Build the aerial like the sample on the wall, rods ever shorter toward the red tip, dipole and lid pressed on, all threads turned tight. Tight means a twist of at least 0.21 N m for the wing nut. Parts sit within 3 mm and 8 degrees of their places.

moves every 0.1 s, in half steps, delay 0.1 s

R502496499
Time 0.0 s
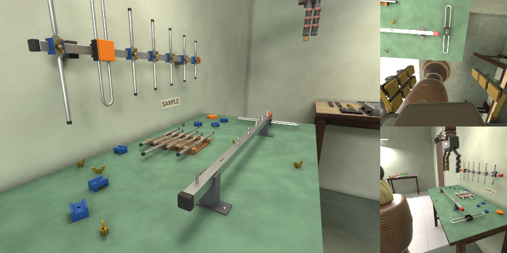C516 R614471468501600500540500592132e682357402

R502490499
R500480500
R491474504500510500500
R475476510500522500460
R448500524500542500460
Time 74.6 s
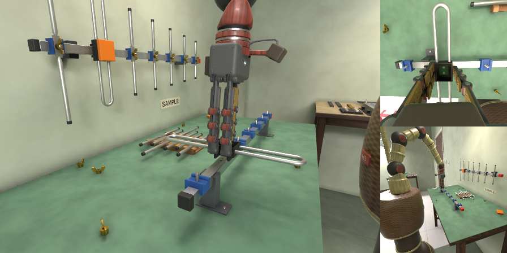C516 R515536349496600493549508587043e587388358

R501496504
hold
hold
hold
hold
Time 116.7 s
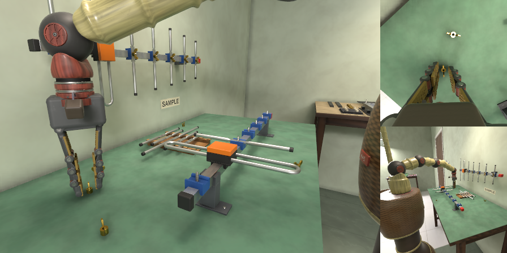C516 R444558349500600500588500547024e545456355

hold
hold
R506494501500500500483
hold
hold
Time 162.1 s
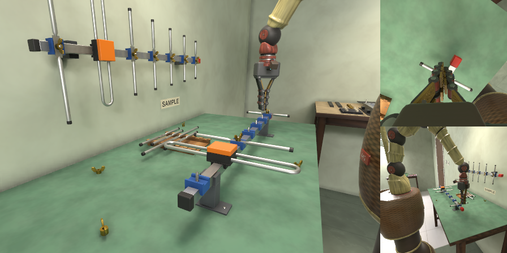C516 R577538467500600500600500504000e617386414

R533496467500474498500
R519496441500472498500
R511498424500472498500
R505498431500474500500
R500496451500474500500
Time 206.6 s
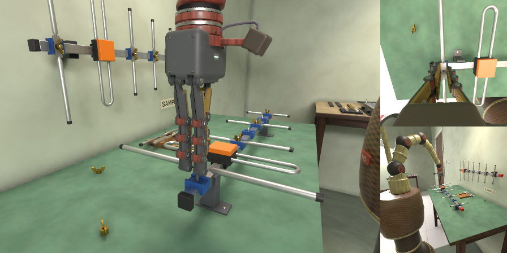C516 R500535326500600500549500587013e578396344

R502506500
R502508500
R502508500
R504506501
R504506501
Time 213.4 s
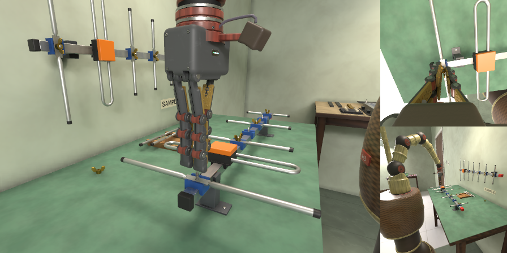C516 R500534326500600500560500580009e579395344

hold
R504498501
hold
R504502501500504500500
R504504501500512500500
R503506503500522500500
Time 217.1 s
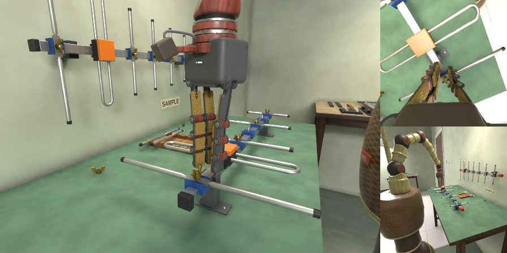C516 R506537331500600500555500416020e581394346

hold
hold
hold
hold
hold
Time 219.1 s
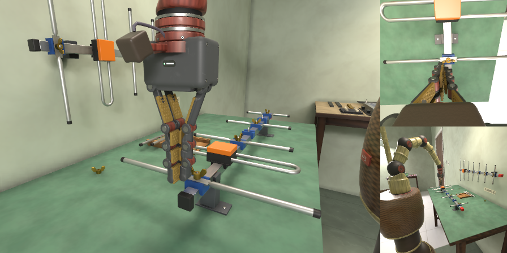C516 R494537324500600500588500453000e574400343

R544496546500474500500
R556496525500472500500
R557498504502474500500
R538496481502474500500
R520498462500474498500
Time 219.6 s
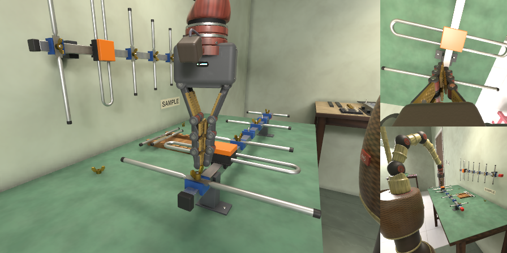C516 R504537334499600500597501475000e580394348

R498496442500474498500
R489498429500474500500
R485496436500474500500
R486496457500474500500
R471494491498474501500
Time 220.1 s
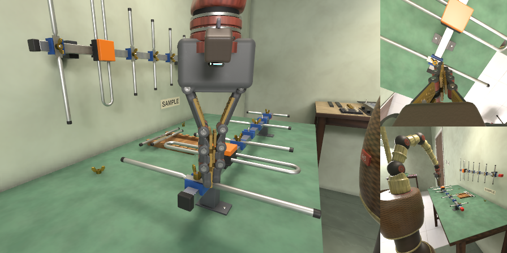C516 R505538319500600501600500499000e579396340

R456496518498474501500
R453496539498474500500
R464496553500474500500
R486496562500474502500
R509494562500472502500
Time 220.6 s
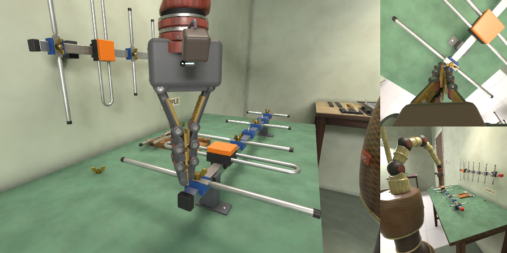C516 R495538324501600500597499523000e574401343

R530496553502472500500
R542496538502474500500
R543496511500474500500
R541498484500474500500
R539498454502474500500
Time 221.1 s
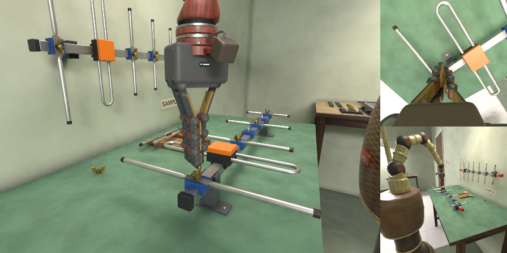C516 R501537335500600499588500547000e578396349

R535496435502474500500
R530496438500474500500
R518496455498474500500
R488496474498474500500
R456496485500474500500
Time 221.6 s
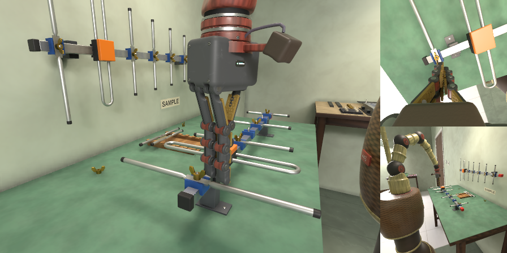C516 R508538322500600500575500567000e582394342

R438496499500474500500
R438496517500474500500
R451496537500474500500
R466494551500474502500
R489494557500474502500
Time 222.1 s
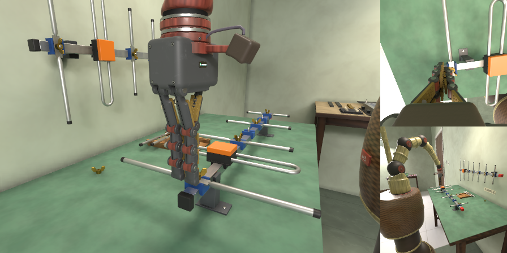C516 R495538323501600500556499583000e574400342

R509494554500474502500
R526496534500474502500
R544498513500474500500
R561496489502474500500
R571496473502474500500
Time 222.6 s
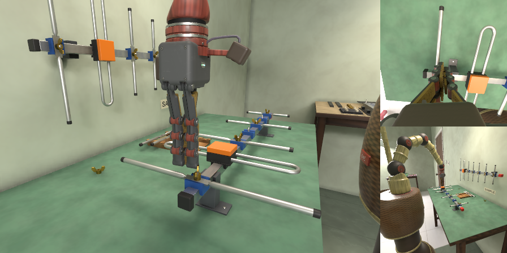C516 R497537333500600499535501594000e576398348

R563496471500472500500
R542496474500474498500
R510498469500474498500
R479498460500474500500
R454496461500474500500
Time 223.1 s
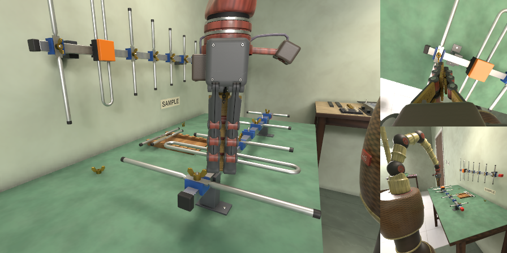C516 R510537326500600500511500599000e582393344

R441496472500474500500
R437496494498474501500
R443496512498474501500
R462492525500480502500
R482496529500486502520
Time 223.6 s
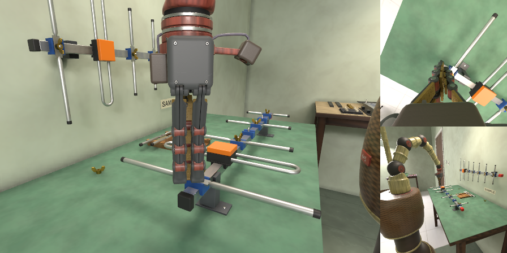C516 R495538321501600500487500599000e574401342

R500494516500494502500
R508494502500502500500
R509496498502504500500
hold
hold
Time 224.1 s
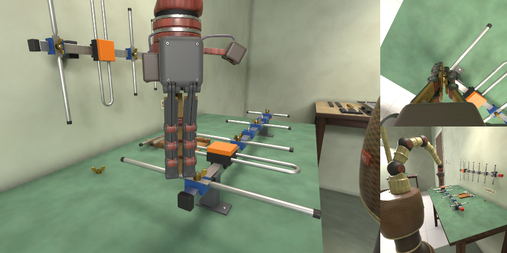C516 R493537324500600500482500598005e573401343

hold
hold
hold
R518494503500512500500
R530494506500526500488
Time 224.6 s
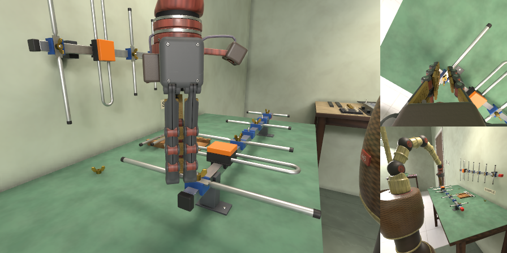C516 R493538324500600500483500599020e573401343

R535494509500532500500
R533494508500534500500
R521494505498546500500
R508496502498558500500
R501498502500564500500
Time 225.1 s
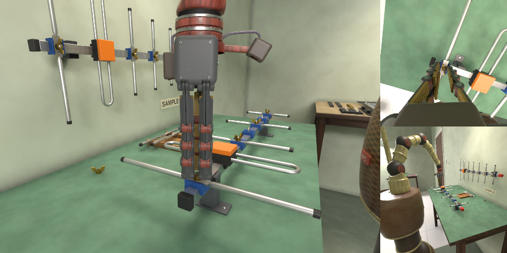C516 R500537326500600500519500598017e577397344

R501498502500566500500
R502496500500566500500
R502494500500566500500
R502496500500566500500
R504496501500568502500
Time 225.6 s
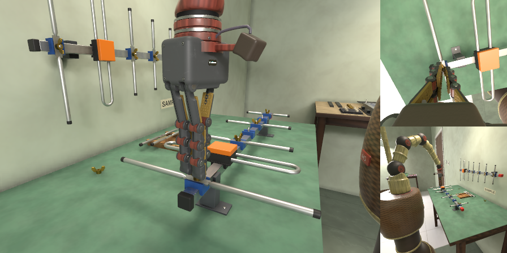C516 R500537326500600500571500570007e577397344

R504496501500568502496
R504496501500564500497
R504496501498548500500
R504496501500492500508
hold
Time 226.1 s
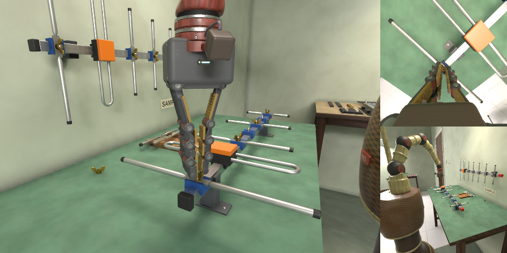C516 R500537326500600500596500529009e577397344

hold
R502496500
hold
R502496500500500500517
hold
hold
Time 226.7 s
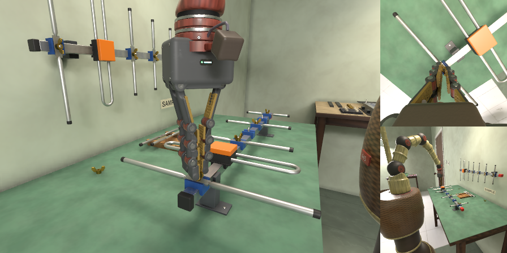C516 R500537326500600500592500538010e577397344

hold
hold
R503486503
R503474505500498502500
R499470520500488502500
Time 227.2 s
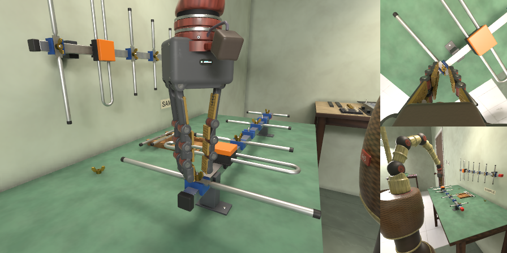C516 R500536326500600500592500538024e578397344

R495476542500476500494
R486486577500454500500
R479492606502434500500
R476496626502422500500
R476496632503418503500
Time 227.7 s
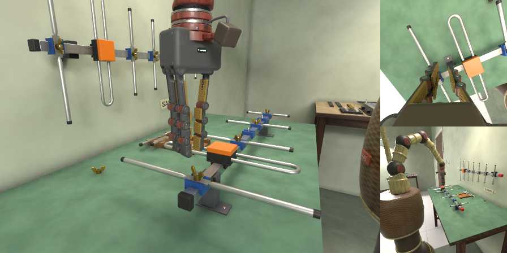C516 R497532341499600500575501566024e578394352

R476496634503414503500
R476498634506414501500
R476500634506414501500
R476504634506414501500
R475512636506414501500
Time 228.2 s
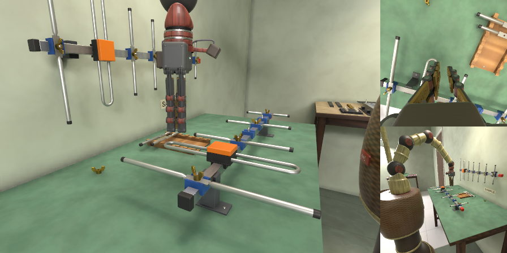C516 R490532377498600500508500600018e574397369

R473522636506414501500
R476534634506414501500
R474542632506416501500
R478546616506424501500
R483546597506438501500
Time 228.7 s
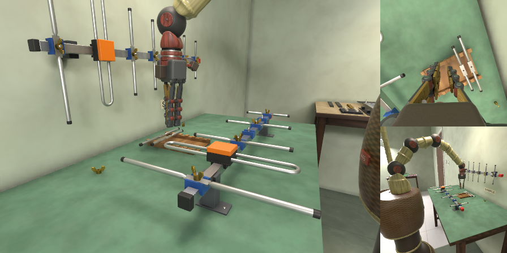C516 R482540412497600501435497576018e568409388

R490538562505458503500
R496528530503478503500
R500514508
R501506502502498500500
hold
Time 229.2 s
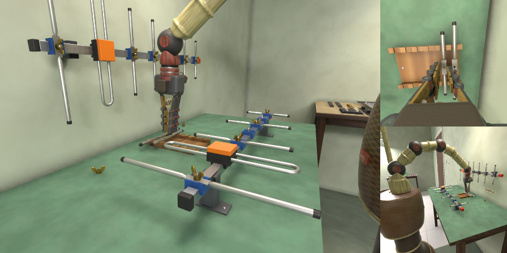C516 R479550427496600502413495550018e564419396

hold
hold
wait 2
R502500500
R502508500
R502514500
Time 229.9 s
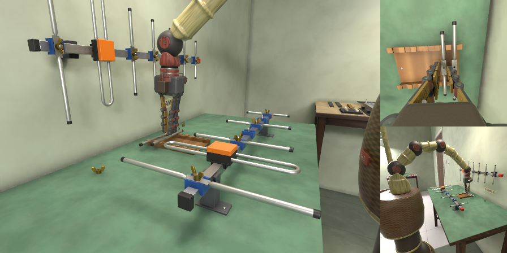C516 R479550428496600502413495550018e564420396

R502518500
R502516500
R502510500
R502502500
hold
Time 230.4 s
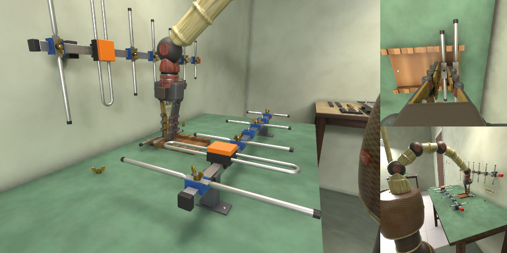C516 R479555427496600502413495550018e563423396

R504498501500500502491
hold
hold
hold
hold
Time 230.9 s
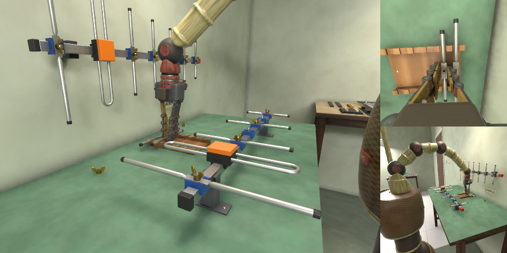C516 R479556428495600502413495550018e563423396

hold
hold
hold
hold
hold
R502486500
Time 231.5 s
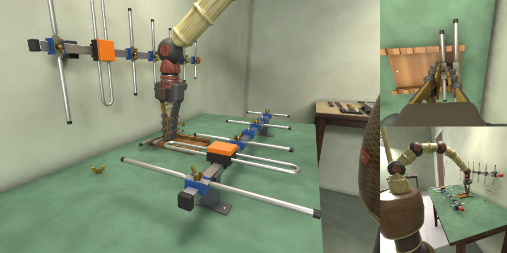C516 R479555427495600502413495550013e563423396

R504474501
R508446502500502500500
R516424502500506500500
R538410506500518498500
R568416509499534498500
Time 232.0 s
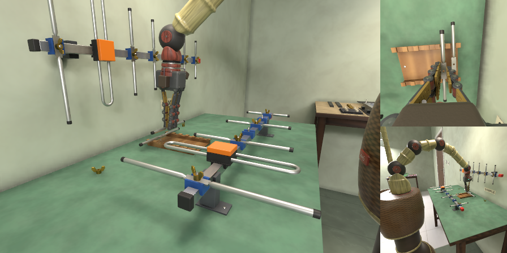C516 R481544428495600503415494553013e566416395

R597442515499550498500
R619470518499562498500
R631490519499568498500
R634496518499570498500
R636498518499570498500
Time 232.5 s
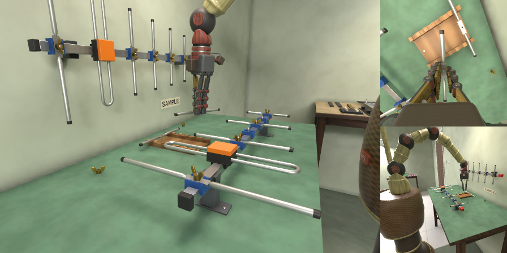C516 R509533432497600504452495588013e582396395

R636498518499570498500
R635498520500570498500
R633500520500570498500
R631500519500568498500
R624498517500564498500
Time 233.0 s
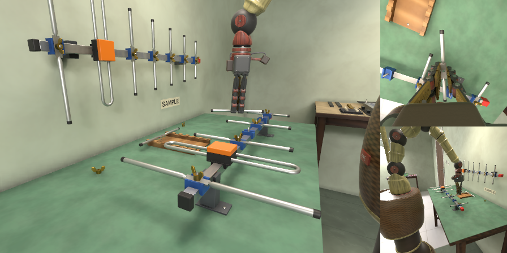C516 R544533436500600505515495599013e601385396

R600500513502552499500
R574502511502538499500
R540506506500522498500
R516506502500510498500
hold
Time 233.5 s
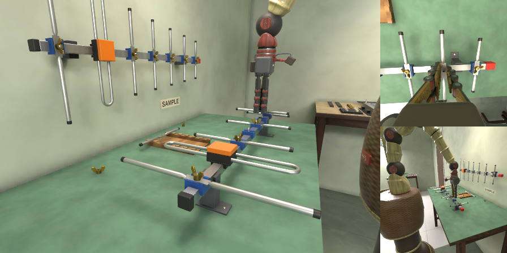C516 R564535439502600505549494587013e611380397

R502498500
hold
hold
R508496494
R511496488
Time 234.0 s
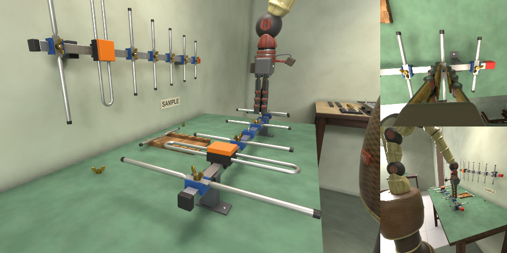C516 R564535439502600506549494587013e611381397

hold
R505498495
hold
hold
hold
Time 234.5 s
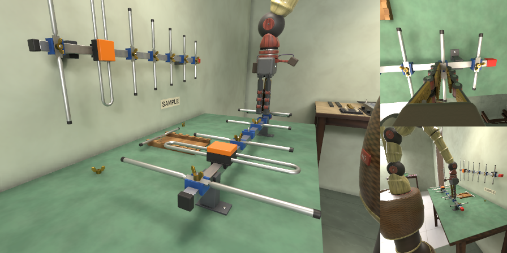C516 R566535438502600506549494587013e612380396

hold
hold
R500496498
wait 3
R502498500
hold
R500502500
R500504500
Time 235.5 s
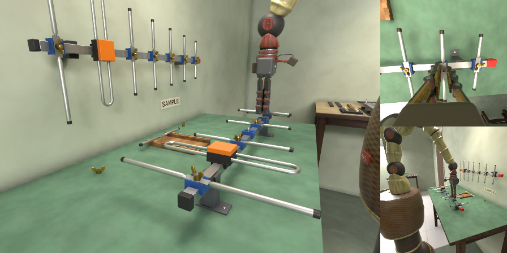C516 R566535438502600506549494587013e612380396

R500508498
R500508498
R502508499
R502506500
R502508499
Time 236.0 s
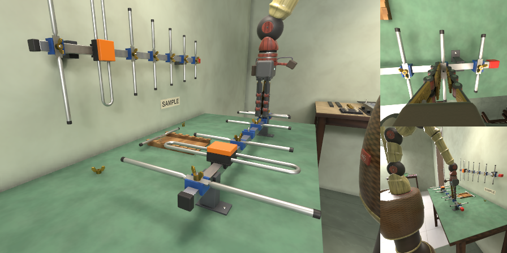C516 R565538438502600506549494587013e611381397

R502504500
R502502499
hold
hold
hold
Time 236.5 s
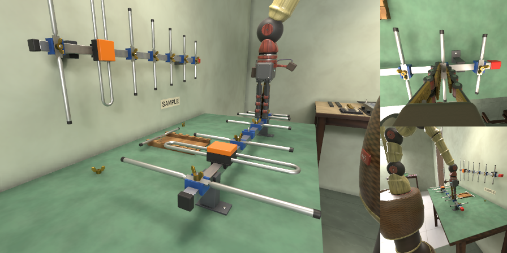C516 R565539438502600506549494587013e610382398

R502498499500500500510
R502498499500500500507
hold
hold
hold
R502500499
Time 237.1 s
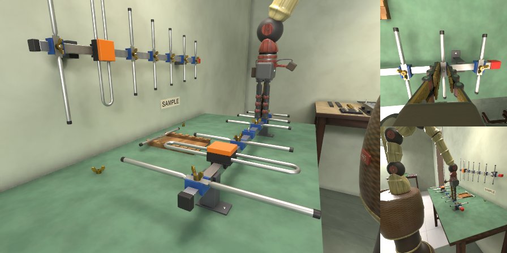C516 R565539438502600506549494587020e610382398

R502494499
R502484500
R493476504501502502500
R478472513503506503500
R454478525507510506500
